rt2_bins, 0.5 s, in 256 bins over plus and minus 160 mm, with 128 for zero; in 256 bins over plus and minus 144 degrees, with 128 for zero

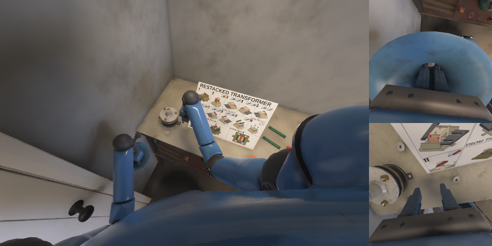R 523 -176 102, 7 1 -100, -68 -73 -5, 46. L 400 146 53, 0 0 -100, -65 -76 0, 13. Base. Head -17 57. Camera 97 -20 798, 52 -16 -84, -30 -96 0

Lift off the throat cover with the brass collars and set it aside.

0 198 184 161 128 131 130 130 128 128 128 128 128 128 206 128 128 128 128 128
